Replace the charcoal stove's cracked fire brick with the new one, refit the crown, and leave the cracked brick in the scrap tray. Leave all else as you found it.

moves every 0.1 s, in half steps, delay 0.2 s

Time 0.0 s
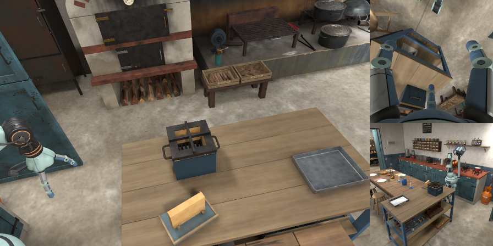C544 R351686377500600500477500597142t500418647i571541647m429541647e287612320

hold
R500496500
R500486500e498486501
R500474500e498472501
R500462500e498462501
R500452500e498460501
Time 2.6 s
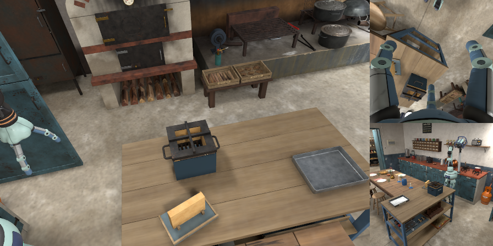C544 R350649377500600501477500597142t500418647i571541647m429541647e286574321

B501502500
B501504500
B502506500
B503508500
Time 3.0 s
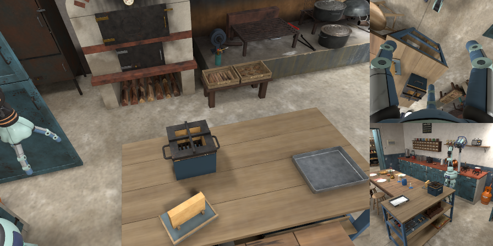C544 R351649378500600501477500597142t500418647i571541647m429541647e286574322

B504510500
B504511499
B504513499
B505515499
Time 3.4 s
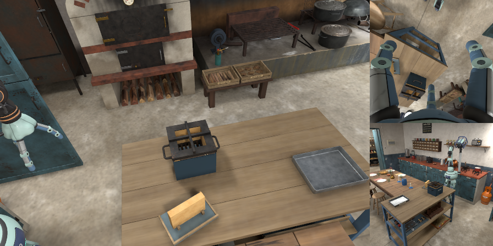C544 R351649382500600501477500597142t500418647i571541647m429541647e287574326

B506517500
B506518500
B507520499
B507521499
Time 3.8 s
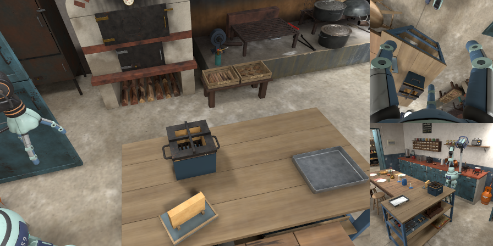C544 R352649390500600500477500597142t500418647i571541647m429541647e287574334

B508523499
B508524500
B509526499
B509527499
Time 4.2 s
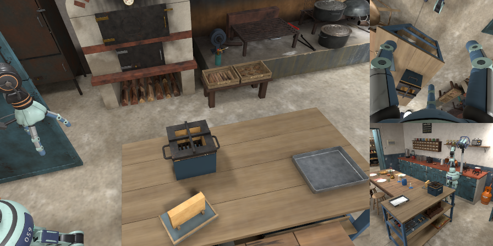C544 R353649400500600501478500597142t500418647i571541647m429541647e288574344

B510529499
B511530499
B511532499
B511532499
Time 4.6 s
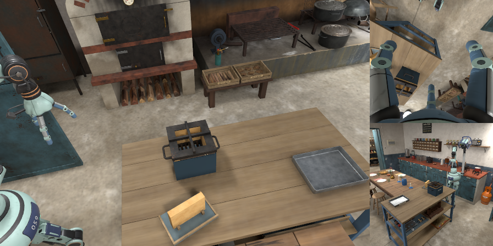C544 R355649413500600501478500598142t500418647i571541647m429541647e290574357

B511533499
B512535499
B512536499
B513536499
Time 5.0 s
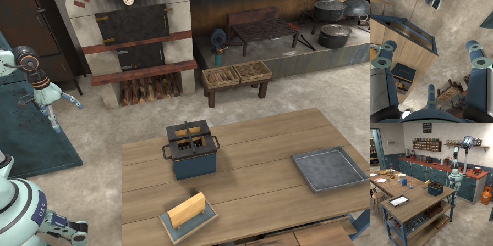C544 R357649428500600501478500598142t500418647i571541647m429541647e291574372

B513537499
B513538499
B513539499
B514539498
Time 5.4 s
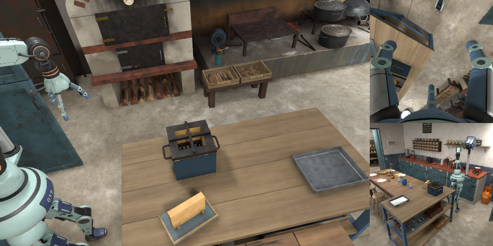C544 R359649444500600501479500598142t500418647i571541647m429541647e293574389

B514540498
B514540499
B514541499
B514541499
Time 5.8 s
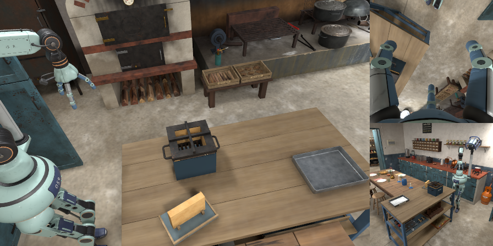C544 R361649462500600501479500598142t500418647i571541647m429541647e296574407

B514542499
B514541499
B514541498
B514541498
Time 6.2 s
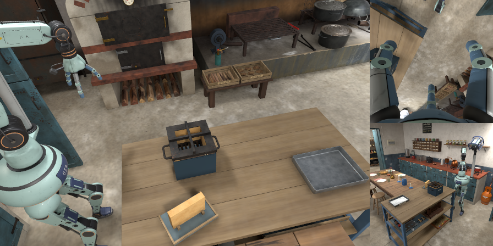C544 R364649481500600500479500598142t500418647i571541647m429541647e298574426

B514541499
B514540499
B514540499
B514541499
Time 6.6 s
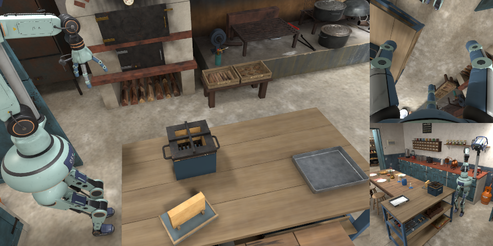C544 R366649499500600500480500598142t500418647i571541647m429541647e300574444

B514540499
B514539498
B513538498
B512537499
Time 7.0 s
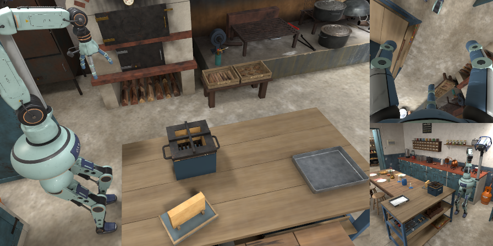C544 R369649517500600500480500598142t500418647i571541647m429541647e303574463

B512537499
B513536499
B512535499
B512534499
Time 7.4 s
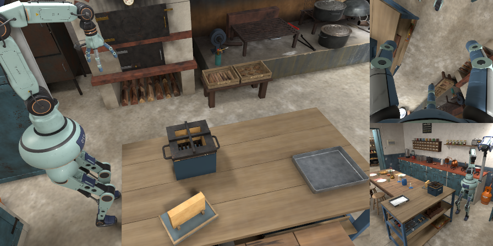C544 R371649534500600500481500598142t500418647i571541647m429541647e305574479

B511533499
B511532499
B511531499
B510529499
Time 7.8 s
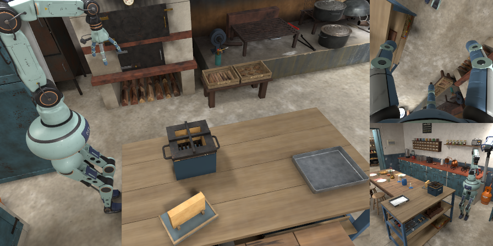C544 R373649548500600500481500598142t500418647i571541647m429541647e307574494

B509528499
B509526499
B509525499
B508523499
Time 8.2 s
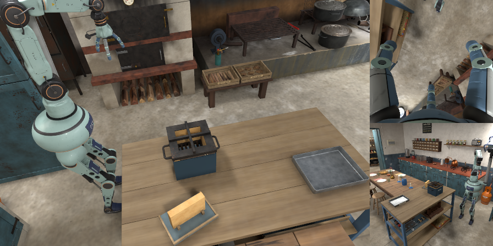C544 R375649561500600500481500598142t500418647i571541647m429541647e308574507

B508522499
B507521500
B506519500
B506517500
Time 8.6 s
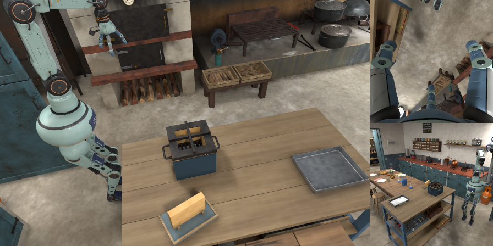C544 R377649571500600500481500598142t500418647i571541647m429541647e310574517

B505515499
B505514499
B504512499
B503510500
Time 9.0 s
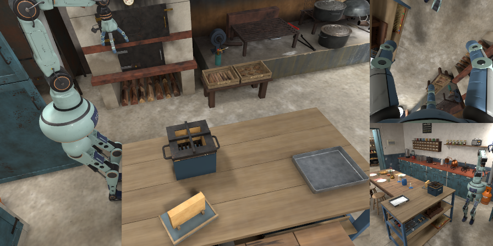C544 R378649578500600500482500598142t500418647i571541647m429541647e311574524

B503508500
B502506500
B502504500
B501503500
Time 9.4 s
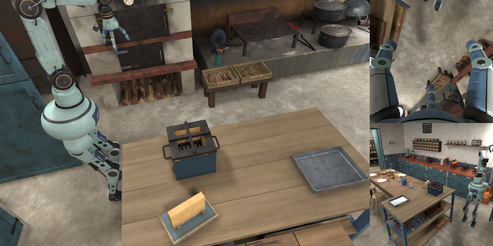C544 R378649582500600500482500598142t500418647i571541647m429541647e311574528

hold
B503500500
B508499500
B514500500
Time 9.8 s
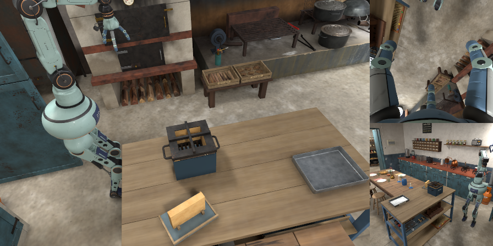C544 R378649583500600500482500598142t500418647i571541647m429541647e312574529

B519500500
B524500500
B528500500
B533500500
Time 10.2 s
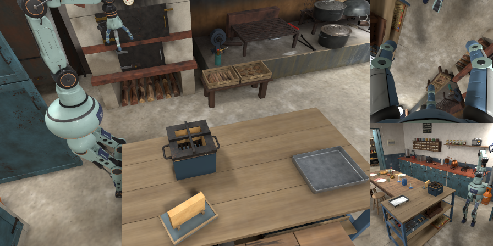C544 R386649584501600500482500598142t500418647i571541647m429541647e319574530

B538499500
B542499500
B546500500
B550500500
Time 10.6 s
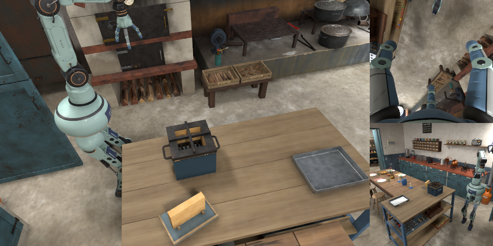C544 R402649586501600500482500598142t500418647i571541647m429541647e335574533

B553499499
B557499499
B561499500
B564500500
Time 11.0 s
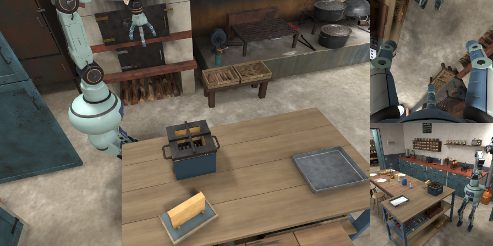C544 R424649590501600500482500598142t500418647i571541647m429541647e358574537

B567500500
B569499500
B570499500
B571499500
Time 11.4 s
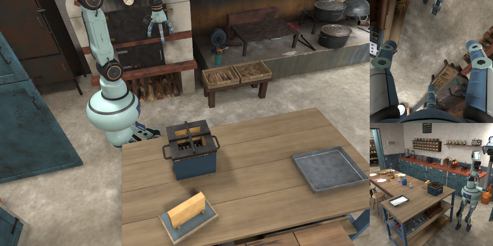C544 R453649596501600500482500598142t500418647i571541647m429541647e386574542

B574499500
B575499500
B576499499
B576499499
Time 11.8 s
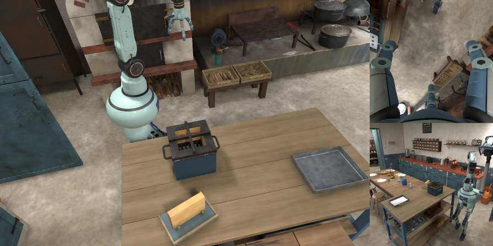C544 R484649601501600500482500598142t500418647i571541647m429541647e417574547

B575500500
B574500500
B574499500
B573499500
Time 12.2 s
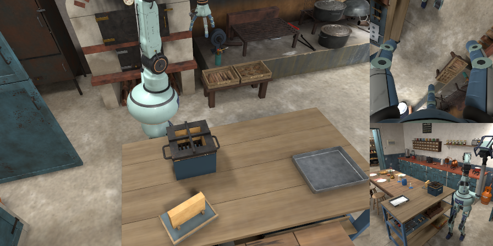C544 R516649607500600500482500598142t500418647i571541647m429541647e449574553

B572499500
B570499500
B568499500
B565500500
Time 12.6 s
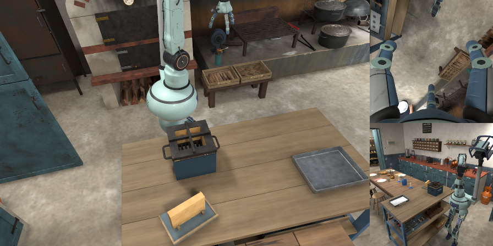C544 R547649612500600500482500598142t500418647i571541647m429541647e480574558

B563500499
B559499499
B556499500
B552499500
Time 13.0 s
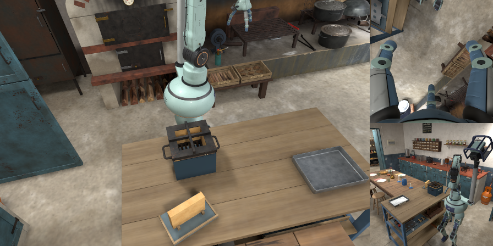C544 R574649617500600500482500598142t500418647i571541647m429541647e507574563

B548500500
B545500500
B540500500
B535499500
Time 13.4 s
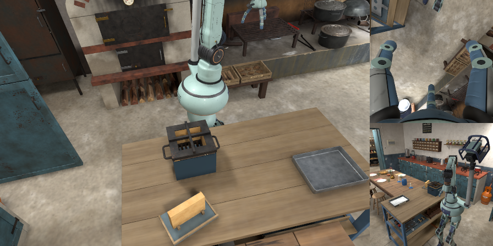C544 R595649620500600500482500598142t500418647i571541647m429541647e528574567

B531499500
B526500500
B522500500
B517500500
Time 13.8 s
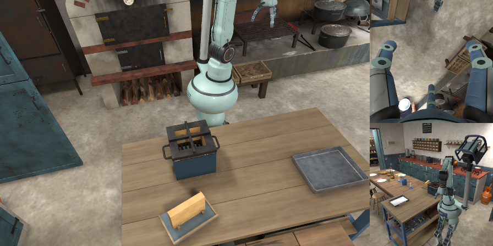C544 R609649622500600500482500598142t500418647i571541647m429541647e541574569

B512500500
B506500500
hold
hold
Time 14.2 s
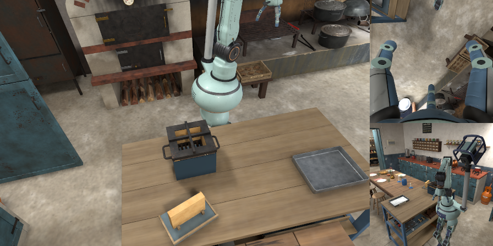C544 R614649623500600500482500598142t500418647i571541647m429541647e547574570

hold
hold
hold
R509502491500504500500t500511500i491495500m509495500
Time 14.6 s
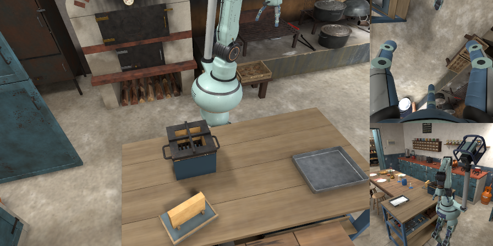C544 R614649623500600500482500598142t500418647i571541647m429541647e547574570

R519504480502508499500t500512500i490494500m510494500
R536508463503512501500t500510499i491495499m509495499
R549512445503518501500t500507499i491495499m509495499
R560514430504524500500t500506500i490494500m510494500
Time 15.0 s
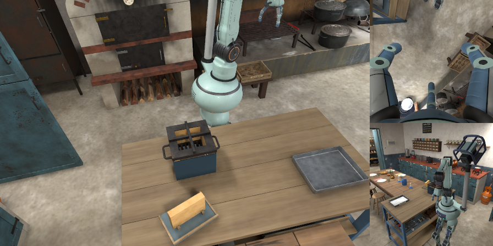C544 R618650619500600502487498599124t500430647i561535647m439535647e547574571

R562516415504528500500t500506500i489494500m511494500
R555516405504530500500t500506500i489494500m511494500
R548516400504532498500t500507500i490494500m510494500
R537516396504530498500t500508500i490494500m510494500
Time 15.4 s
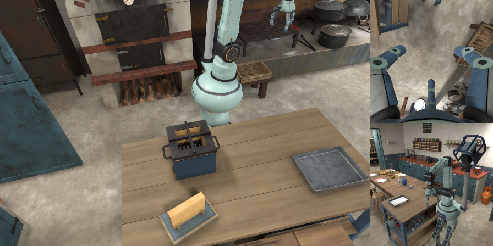C544 R631653602500600506507494600100t500438646i548528647m452528647e550574573

R527518394504530498500t500508500i490494500m510494500
R517518392503530496500t500509500i490494500m510494500
R508516392503528496500t500509500i490494500m510494500
R501514391504528498500t500511500i496498500m504498500
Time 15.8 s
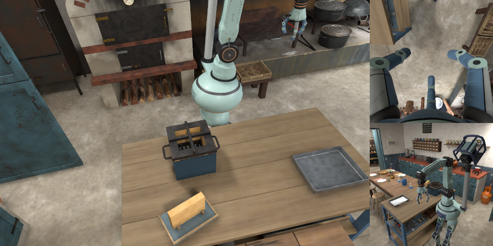C544 R637657579503600509529490595075t500448647i536521647m464521647e552574573

R495516392504530498500t500512500i496497500m504498500
R488516391503530496500t500512500i497498500m503498500
R483516391503528496500t500502500i494497499m506497499
R477516391504528498500t500510497i483490494m517490494
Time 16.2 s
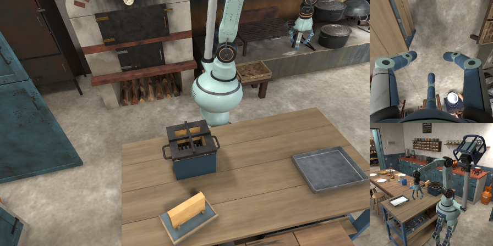C544 R637660556507599512549486586056t500462647i530517647m470518647e553574572

R472516396502528499500t500504499i496498499m504498499
R466516396501528497500t500512497i490494496m510494496
R463516398501530497500t500498502i509505503m491505503
R456516399501528497500t500497502
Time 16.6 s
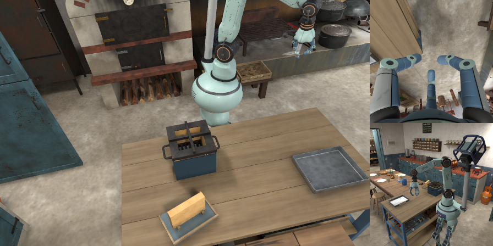C544 R631663533511598514565482574035t500470645i520512644m480512644e556575570

R455516402501528497500m491505503
R452516403501528497500
R446514406501528497500
R440516407500526496500
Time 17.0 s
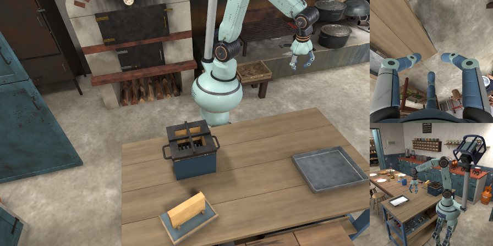C544 R622667512517598513579479558049t500468647i528516646m472516647e558575565

R438516408500526496500
R435514414501526497500
R431514415501526497500
R428514419501526497500
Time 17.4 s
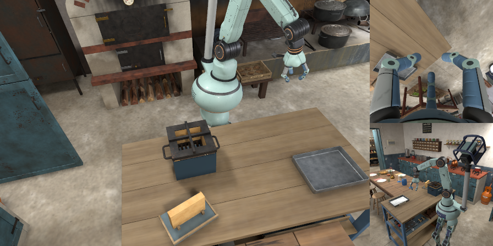C544 R609670492522597511588475541049t500467647i528516647m472516647e559576557

R425514423501526497500
R421514427500526496500
R416514431500524496500
R410514437499524498500
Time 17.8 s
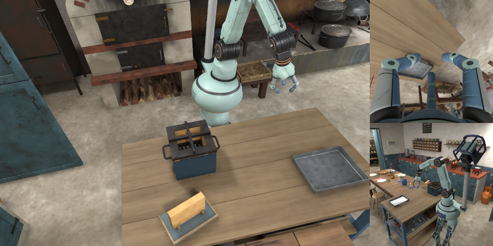C544 R593673475527596507593472523049t500467647i529516647m472516647e557578547

R406514443499524498500
R405514450498524496500
R402514456500524496500
R399514464501524497500
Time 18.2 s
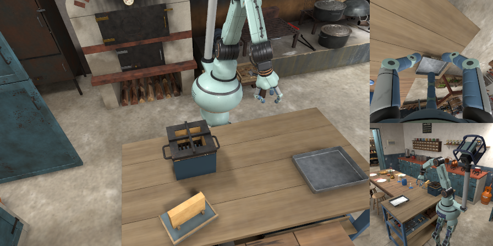C544 R573676462531595502595469506049t500467647i529516647m472516647e552580539

R397512469499522498500
R394512473499522498500
R393512476498522496500
R394512477498522496500
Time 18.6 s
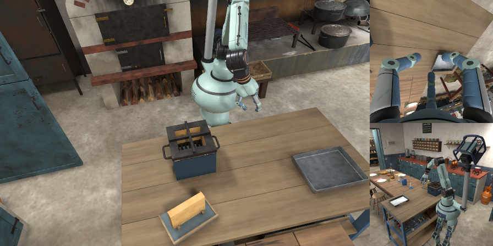C544 R551678455534594497593466490049t500467647i529516647m472516647e544582533

R394512477499520498500
R396512477499520498500
R394512477499522498500
R394512477499522498500
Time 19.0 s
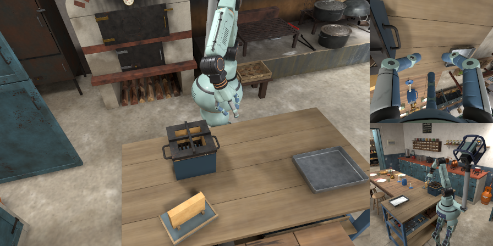C544 R528681449536593491590463476049t500467647i529516647m472516647e533585527

R394512477497520499500
R394512477496520497500
R397512478498522496500
R401512478499522498500
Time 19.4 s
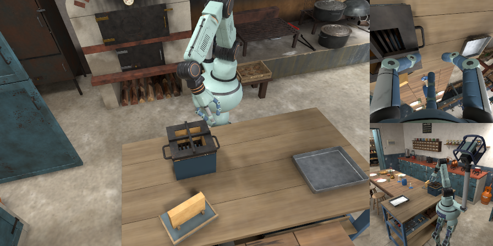C544 R505683444536592484584460463049t500467647i529516647m472516647e522590522

R411512480497518499500
R435508484497512499500
R457504489497510499500
R473502495
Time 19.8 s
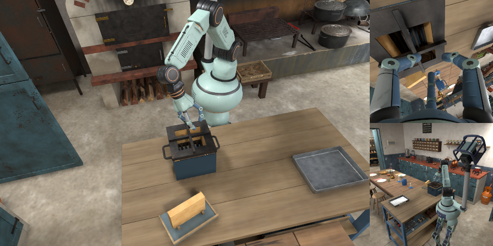C544 R486685440536591479578458453049t500467647i529516647m472516647e511597518

R483502497500504500500
R490502498
hold
R498500501
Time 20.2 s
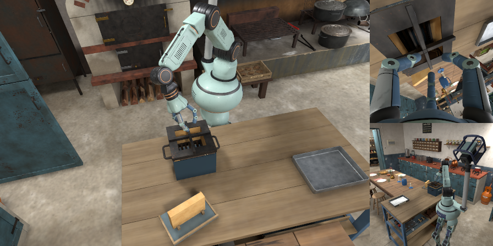C544 R482686439535591477576458450049t500467647i529516647m472516647e508598517

hold
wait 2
R500508500
R498518501500502500500
R495536504
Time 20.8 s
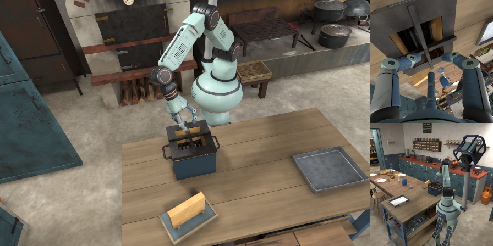C544 R481686439535591477576458450049t500467647i529516647m472516647e508598517

R496550506
R497552504
R500550500
R502540499
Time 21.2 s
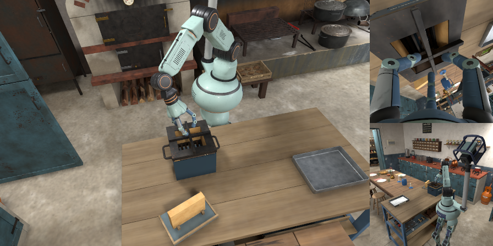C544 R480696440535591477575458449049t500467647i529516647m472516647e506601515

R502530499
R505518497
R508508494
R506502495
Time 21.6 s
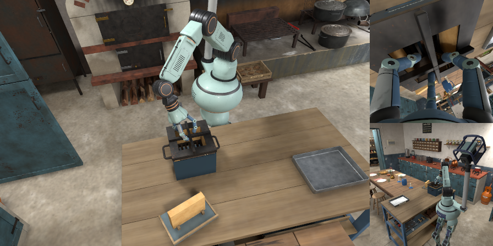C544 R481702439535591477575458449049t500467647i529516647m472516647e505603513

hold
hold
Rt500505500i496498500m505498500
hold
Rt500505500i496498500
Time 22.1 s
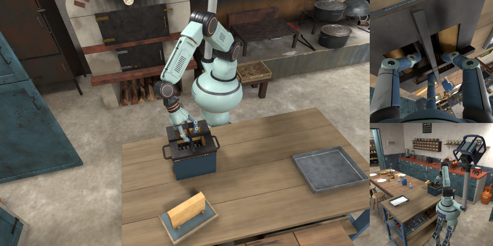C544 R482703438535591477575458449048t500469647i528516647m472516647e505604513

Rt500505500i496498500m505498500
Rt500505500i496498500m506498500
Rt500505500i496498500
Rt500505500i496498500m507498499
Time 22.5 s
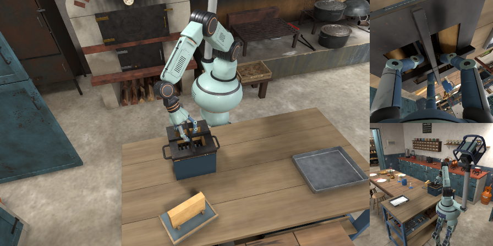C544 R482703438535591477575458449037t500476647i523513647m475513647e505603513

Rt500505500i495498500m507498499
Rt500505500i495498500m507498499
Rt500505500i495498500m507499499
Rt500505500i494497499m508499499
